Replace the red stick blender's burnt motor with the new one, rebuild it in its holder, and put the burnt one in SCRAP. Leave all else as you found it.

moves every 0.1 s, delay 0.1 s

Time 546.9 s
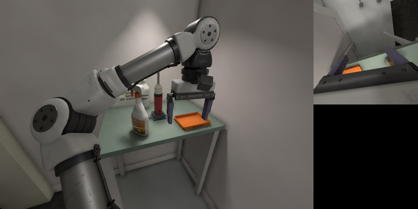C525 R525545321501600500401501483110e449531299 E490525

hold
R500498500
R500494500e500494500
R500488500e500487500
R500481500e500481500
R500476500e501478500
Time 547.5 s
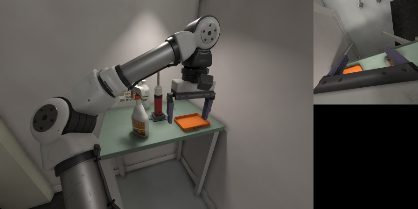C525 R525545322501600500401501483110e449531299 E490525

R500473500e502476500
R500475500e501477500
R500478500e500478500
R500479500e500478500
R500478500e500478500
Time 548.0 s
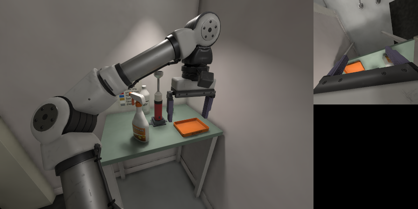C525 R525543322501600500401501483110e450531299 E490525

R500477500e500478500
R500477500e500478500
R500479500e500478500
R500480500e499478500
R500477500e500477500
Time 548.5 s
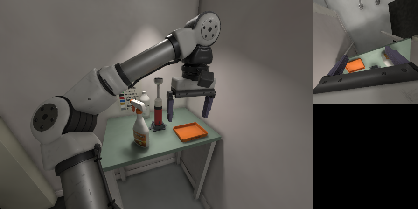C525 R525543322501600500401501483110e450531299 E490525

R500477500e500477500
R500478500e500478500
R500479500e500478500
R500479500e500478500
R500482500e499479500
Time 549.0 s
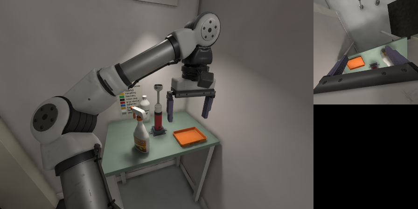C525 R525543322501600500401501483110e450531299 E490525

R500488500e498484501
R500495500
hold
hold
hold
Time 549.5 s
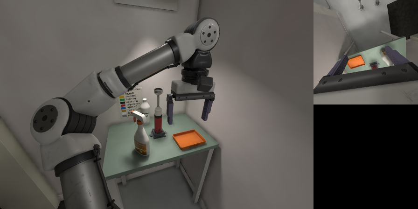C525 R525545322501600500401501483110e449531299 E490525

hold
E498502
E482519
E454548
E422581
E400605
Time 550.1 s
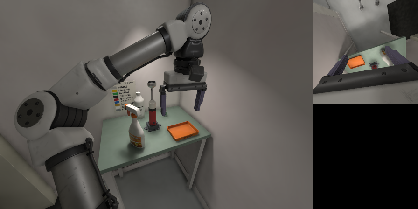C530 R516543324501600500403501474110e442528295 E485530

E396609
E412592
E444559
hold
hold
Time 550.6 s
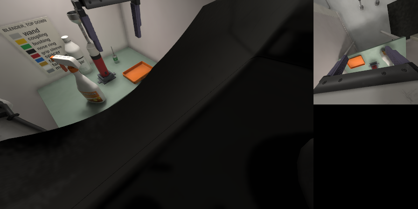C557 R473534328500600501424501435110e419519270 E459557

hold
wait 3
E502499
E515496
E540489
E572481
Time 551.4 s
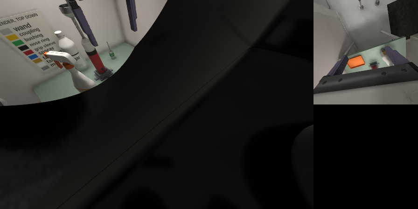C558 R473533329500600501424501435110e419519271 E460558

E605472
E633465
E654460
E666457
E668456
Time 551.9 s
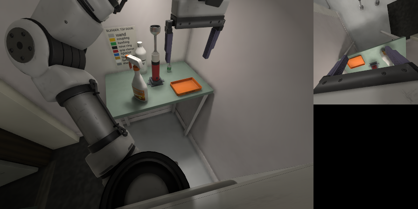C549 R531536324501600500401501489110e454522307 E493549

E662458
E646462
E623468
E592476
E557485
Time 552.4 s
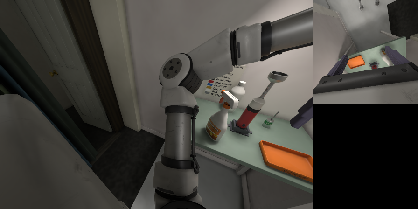C537 R588540273501600500421501562110e520526315 E538537

hold
hold
hold
hold
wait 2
R502501512501494498500
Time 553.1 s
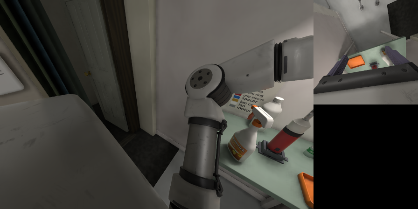C535 R593541259501600500431501572110e532527310 E546535

R504502525502487497500
R504503536502483495500
R503503538501482494500
R501503539501481493500
R500503539501481494500
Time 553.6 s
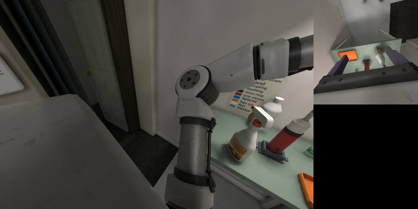C535 R595542272507600502418504557110e525528313 E546535

R498503540501481494500
R496503541500481493500
R494503541500482493500
R492503541499482493500
R490503541499481493500e470508503
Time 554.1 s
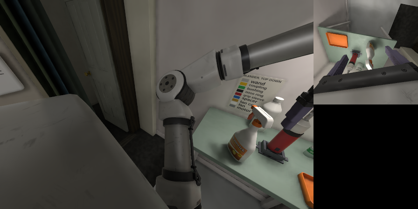C535 R593544292517598506405514526110e512533317 E546535

R488503541499481493500
R485503541498482494500
R484503541498482494500
R482503541497482493500
R480502540497481493500
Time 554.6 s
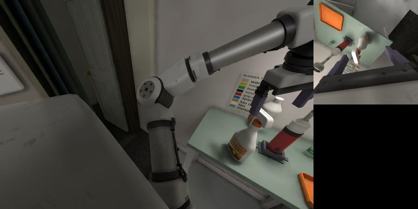C535 R587545313525596510404526494110e497538319 E546535

R476502540497482493500
R475502539497482493500
R473502538496482493500
R471502537495482493500
R468502536495482493500
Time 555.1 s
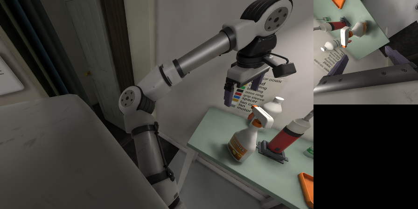C535 R575546333534593513415536462110e483545318 E546535

R467502536495482493500
R465502534495482493500
R462502533495483493500
R460502531494483493500
R458502530494483493500e472505484
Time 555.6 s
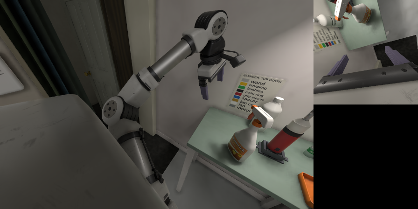C535 R558547351541590516436540435110e469552314 E546535

R457502529493482493500e472498480
R454501527493482493500e474500481
R453501524493483493500
R451502523493483493500
R449502521492483494500
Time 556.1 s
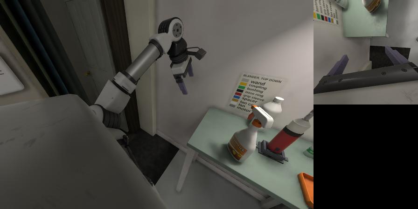C535 R536548365547586518464537414110e457554307 E546535

R447501519492483494500
R447501516492484494500
R446501514492484493500
R444501511491484493500
R443501509491483494500
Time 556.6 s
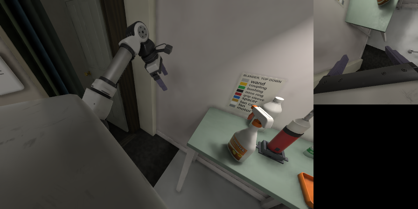C535 R509549375551583520495526404110e449557300 E546535

R443501506491484495500e487490480
R443501504491484495500e489488482
R442500501491484495500e491491485
R445501500491485495500e495495491
R455501498493488496500
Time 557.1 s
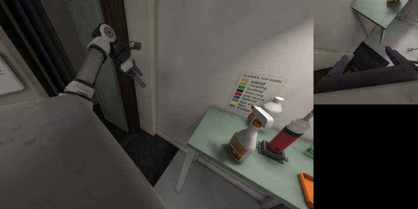C535 R480549378554581521525509404110e443555292 E546535

R468500497495492498500
R483499498497496499500
R494500500
hold
hold
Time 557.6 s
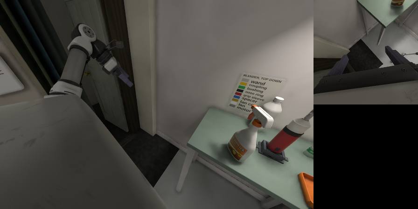C535 R465549377555581522537500407110e442553290 E546535

hold
B504497495
B512491486
B522483475
B530476465
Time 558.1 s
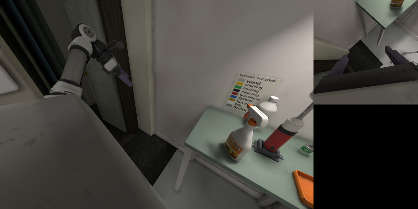C535 R465549377555581522537500407110e441553290 E546535

B538470457
B544465449
B549460443
B552456438
B554454435
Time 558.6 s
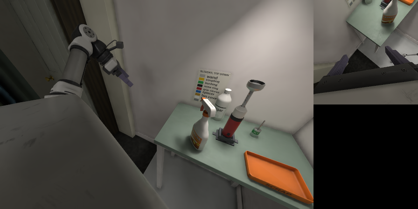C535 R466549377555581521537500407110e437553289 E546535

B555454434
B554454435
B552456437
B549459441
B544464447
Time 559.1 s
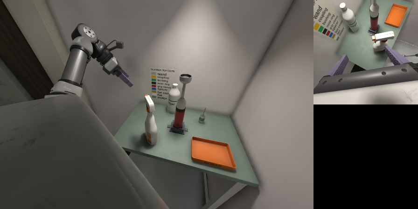C535 R465549377555581521537500407110e437553289 E546535

B538469455
B531475463
B524482472
B515489483
hold
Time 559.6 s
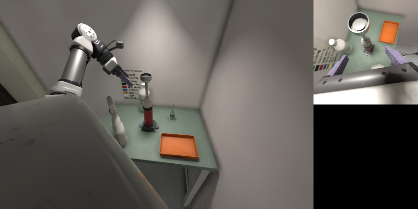C535 R465549377554581522537500407110e440553290 E546535

hold
hold
hold
hold
hold
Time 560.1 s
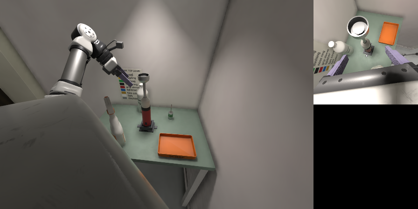C535 R465549377555581522537500407110e442553290 E546535

hold
hold
hold
R510502504500503500482
R520504509500505500500
R528505513500507500500
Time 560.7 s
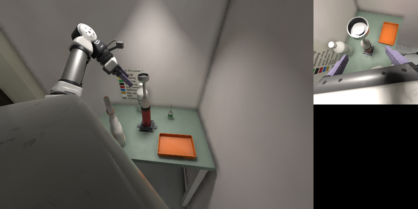C535 R467549378555581521536500407110e443553291 E546535

R529505513500507500500
R529505512500507500500
R528505512500507500500
R526505512500506500500
R523504510500505500500
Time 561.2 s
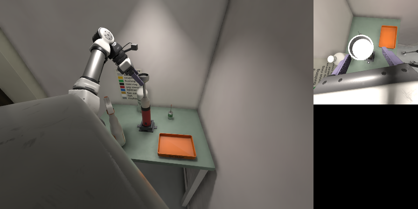C535 R481552384557581514524500403092e450553300 E546535

R514502506500503500500
hold
R500500500
hold
hold
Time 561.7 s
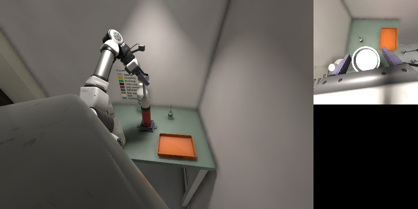C535 R487553386558581511519500402092e453553303 E546535

hold
R500501500500500500475
R500502500
hold
R500501500
hold
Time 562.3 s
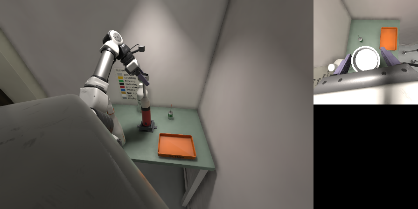C535 R487554386558581511519500402078e453554303 E546535

hold
hold
hold
R500500500500500500487
hold
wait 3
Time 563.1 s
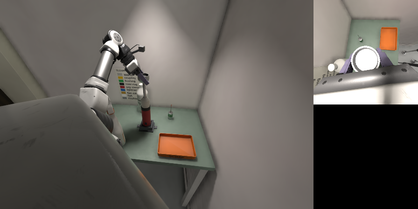C535 R487554386558581511519500402062e453554303 E546535

hold
R500500500500500500490
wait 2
R500500499500506500500
R500500498500511500500
R501499498500514500500
R500499498500512500500
R500499499501501500500e498494496
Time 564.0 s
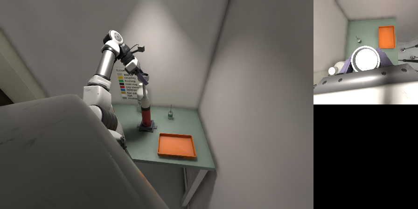C535 R487554386559581504508500400062e456553306 E546535

R500500501501488500500e482497483
R498500504501475500500
R498500506500467500500
R497500507500463500500
R496501506500462501500e476501472
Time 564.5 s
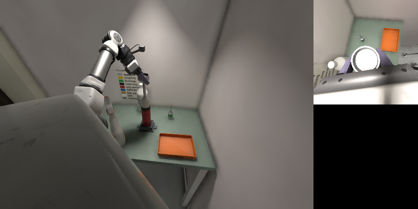C535 R487554387556581518532500405062e449552298 E546535

R495501505500463501500
R495501505500464501500
R494501504500464501500
R494501503500463501500
R493501503500463501500e500487490
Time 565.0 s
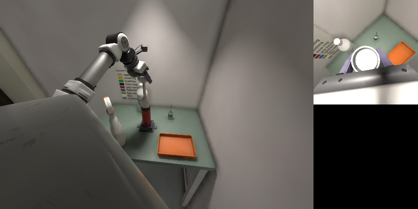C535 R485554390534581548582499443062e440549285 E546535

R493501502500464501500e503493500
R493501502500464501500e506496507
R493501501500463502500e510496512
R494501500500463502500e513496516
R493500499500463502500e516497521
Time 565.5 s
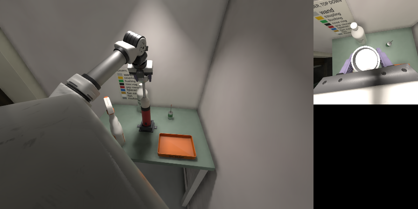C535 R482553390499581559600498504062e442545285 E546535

R493500498500463502500e519499525
R493500498500464502500e521499526
R495500497500469502500e520495520
R496500497500476502500e517496516
R497500498499486501500e511500511
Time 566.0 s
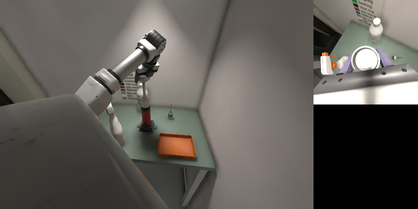C535 R479554389465581547579499561062e451544296 E546535

R498500499499495501500
hold
hold
R500500500499500502519
hold
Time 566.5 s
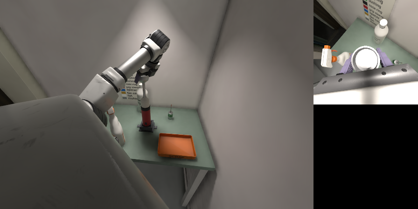C535 R479553389460581543571498570062e453544298 E546535

hold
hold
hold
hold
hold
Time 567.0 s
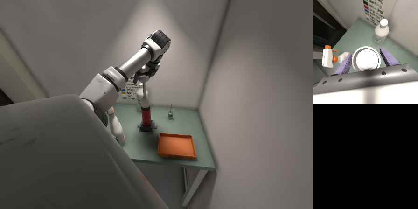C535 R479553389459581542571500570081e454544298 E546535

hold
R501500501500510500500
R503500502500522499500
R505501503499537499500
R507501504499549499500
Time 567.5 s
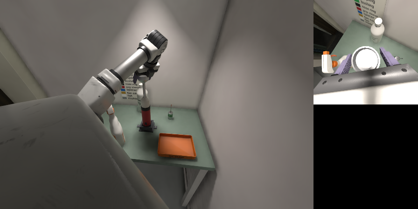C535 R480553389468581549584500555081e451545296 E546535

R509501503500555500500
R510500501500557500500
R510500499500557499500
R509500498500558499500e502527512
R508500496500558500500e512518521
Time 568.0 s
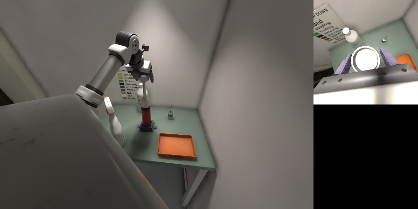C535 R484553390523581554593499462081e441559292 E546535

R508500494500558500500
R507501492500557500500e526487526
R505501491500554500500e530468522
R502499493500544500500e532465516
R500497494501531500500
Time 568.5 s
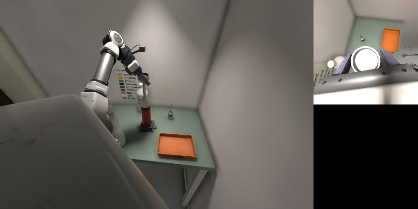C535 R487554386558581511520499402081e451558303 E546535

R499499497501516500500
R499500499500506500500
hold
hold
R500500500500499501473
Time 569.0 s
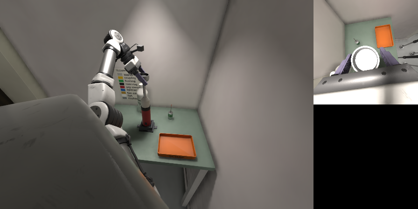C535 R487553385559580499499500400081e460552308 E546535

hold
R500500500500500500500
hold
hold
hold
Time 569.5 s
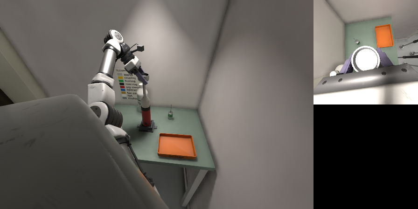C535 R487553385559581500500500400062e459551308 E546535

hold
hold
R500500502500492500500e489499490
R500501504500482500500
R498501505500472500490
R498501506500467500500e468503468
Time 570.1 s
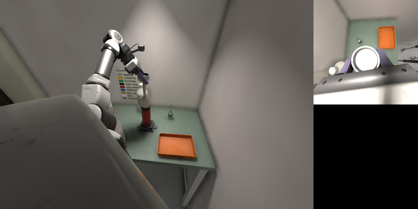C535 R487553386558581509515500401062e455552304 E546535

R498501506500464501500e471501467
R497502506500464501500e477500472
R496502505500464501500e482497474
R495502505500464501500
R495502505500463501500
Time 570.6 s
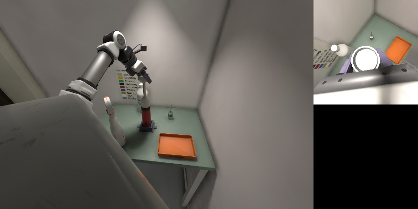C535 R486553389542581541570499429062e443552290 E546535

R494502504500463501500
R494502503500463501500e500483488
R493502503500464501500e503492499
R494502502500464501500e506498509
R493501501500463501500e509500514
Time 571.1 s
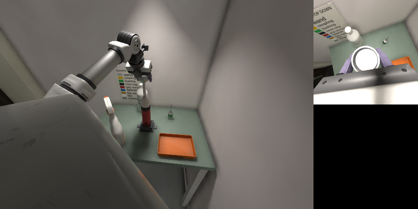C535 R483553390510581558599499484062e441544283 E546535

R493501500500463501500e513497518
R493501500500463501500e517498523
R494501499500463501500e520500527
R494500498499464501500e522499527
R495500497500469501500e521495522
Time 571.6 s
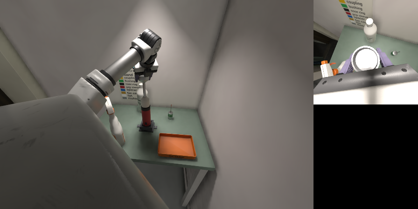C535 R481553390474581552589499546062e447544292 E546535

R496500497500475501500e518497518
R498500498500486501500e511500511
R499500500499494501500
hold
hold
